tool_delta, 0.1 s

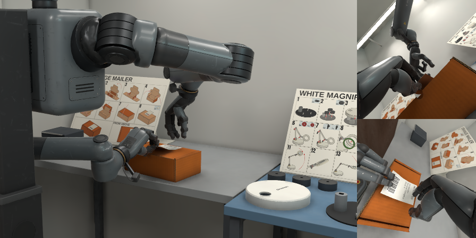R 4 368 1652, 16 98 -14, -60 21 78, 31, tips 17 23 123, 26 71 125, 6 71 124, -13 40 67. L -79 393 1600, 44 35 83, -34 92 -21, 0, tips 17 -40 123, 24 -53 124, 6 -51 123, -14 -43 56. Base. Camera 494, 0 19 98, 100 -1 0

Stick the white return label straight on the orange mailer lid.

R507521525500500500501t500500500i500500499m500500501r500500501 L500500500t501492497i500506498m500505497r500500500 B500500500
